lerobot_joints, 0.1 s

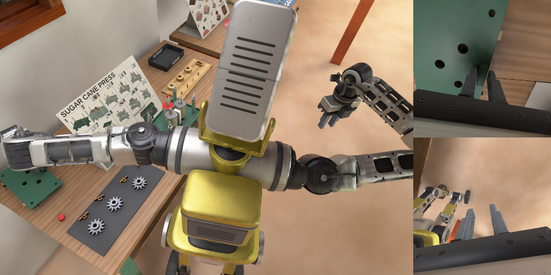R joints 131 77 -113 123 -73 100 20, 331 -320 307, 0 0 -100, 43 -90 0, 30. L joints 90 108 -129 61 -69 56 11, 102 717 36, 0 0 -100, 90 -43 0, 21. Torso joints 455. Base. Camera -333 17 975, 61 7 -79, 17 -98 5
{"right_j1.pos": 131.2, "right_j2.pos": 77.1, "right_j3.pos": -112.7, "right_j4.pos": 123.1, "right_j5.pos": -73.3, "right_j6.pos": 99.8, "right_j7.pos": 19.9, "right_grip.pos": 27, "left_j1.pos": 90.2, "left_j2.pos": 108.5, "left_j3.pos": -129.1, "left_j4.pos": 61.4, "left_j5.pos": -68.7, "left_j6.pos": 56.3, "left_j7.pos": 10.8, "left_grip.pos": 19, "t1.pos": 455.1, "forward.pos": 0.0, "left.pos": 0.0, "turn_left.pos": 0.0}

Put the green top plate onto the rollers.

{"right_j1.pos": 131.2, "right_j2.pos": 77.1, "right_j3.pos": -112.7, "right_j4.pos": 123.1, "right_j5.pos": -73.3, "right_j6.pos": 99.8, "right_j7.pos": 19.9, "right_grip.pos": 27, "left_j1.pos": 90.3, "left_j2.pos": 108.4, "left_j3.pos": -129.2, "left_j4.pos": 61.3, "left_j5.pos": -68.7, "left_j6.pos": 56.3, "left_j7.pos": 10.8, "left_grip.pos": 0, "t1.pos": 455.1, "forward.pos": 0.0, "left.pos": -0.1, "turn_left.pos": 0.0}
